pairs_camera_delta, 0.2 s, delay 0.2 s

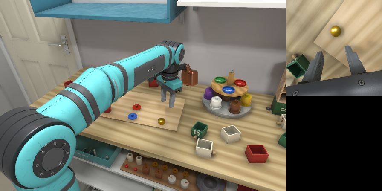R 105 28 867, 1 84 54, -54 -45 71, 43. Camera 641, -6 -82 -57

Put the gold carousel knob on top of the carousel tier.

position x=-23 y=+44 z=+22 rotation rx=+1.2 ry=-11.0 rz=-10.8
